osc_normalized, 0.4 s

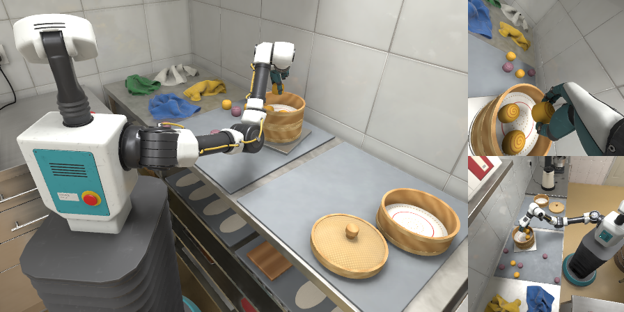R 576 -515 246, 17 -20 -96, 97 21 13, 38, tips 15 20 124, 24 74 125, 7 73 125, -10 41 59, -22 41 53. Base. Camera -637 -423 759, 81 6 -58, 8 -100 1

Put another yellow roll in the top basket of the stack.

[0.043, -0.341, -0.110, 0.003, -0.001, -0.100, 0.51, 0.000, 0.000, 0.000, 0.000, 0.000, 0.000, 0.000, 0.000, 0.000, 0.000, 0.000, 0.000, 0.000, 0.000, 0.000, 0.000, 0.000, 0.000]
